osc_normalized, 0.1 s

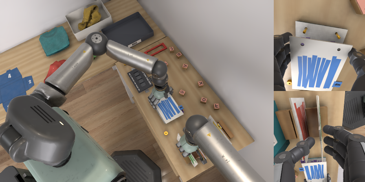R 390 -227 946, -3 1 -100, -94 34 3, 16, tips 0 -18 145, 23 16 147, 0 16 147, -23 16 147. L 527 53 848, -1 0 -100, 97 -26 -1, 105, tips 0 63 145, 23 -57 147, 0 -59 146, -23 -61 147. Base. Camera 191 -289 1892, 24 41 -88, 68 -72 -15

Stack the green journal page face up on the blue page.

[-0.005, 0.000, -0.035, 0.000, 0.000, 0.000, 0.75, 0.000, 0.000, 0.000, 0.000, 0.000, 0.000, 0.000, 0.000, 0.000, 0.000, 0.000, 0.000, 0.006, 0.027, -0.006, -0.005, -0.006, 0.000, -0.42, 0.000, 0.000, 0.000, 0.000, 0.000, 0.000, 0.000, 0.000, 0.000, 0.000, 0.000, 0.000, 0.000, 0.000, 0.000]
